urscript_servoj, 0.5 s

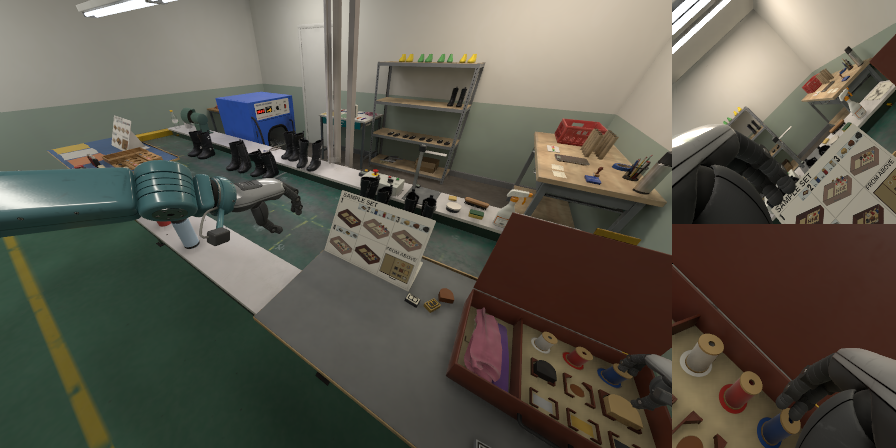R joints -9 90 -48 76 -22 -7 139, 289 -682 155, 5 -2 -100, 84 -53 6, 63, tips 15 8 125, 21 86 126, 4 86 125. L joints 109 53 -110 116 59 -25 45, 500 108 474, 31 -28 -91, -66 62 -42, 41, tips 15 -19 124, 21 -75 125, 4 -75 125. Torso joints 562. Base. Head 0 37. Camera 102 0 762, 80 0 -60, 0 -100 0
servoj([-0.1504, 1.5641, -0.8333, 1.3320, -0.3894, -0.1234, 2.4223]) # right
rq_move(89) # right
set_thumb([0.015, 0.008, 0.125]) # right
set_index([0.021, 0.086, 0.126]) # right
set_middle([0.004, 0.086, 0.125]) # right
servoj([1.9060, 0.9225, -1.9171, 2.0235, 1.0254, -0.4433, 0.7780]) # left
rq_move(145) # left
set_thumb([0.015, -0.019, 0.124]) # left
set_index([0.021, -0.075, 0.125]) # left
set_middle([0.004, -0.075, 0.125]) # left
set_torso([0.562])
set_base([0.000, 0.000, 0.0000])
set_head([0.0015, 0.6486])

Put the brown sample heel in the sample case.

servoj([0.0024, 1.6242, -0.8398, 1.6325, 0.2943, -0.3664, 1.7213]) # right
rq_move(87) # right
set_index([0.021, 0.085, 0.126]) # right
servoj([1.9024, 0.9236, -1.9110, 2.0239, 1.0290, -0.4464, 0.7732]) # left
set_thumb([0.016, -0.019, 0.124]) # left
set_base([0.000, 0.000, -0.0001])
set_head([0.0029, 0.6482])
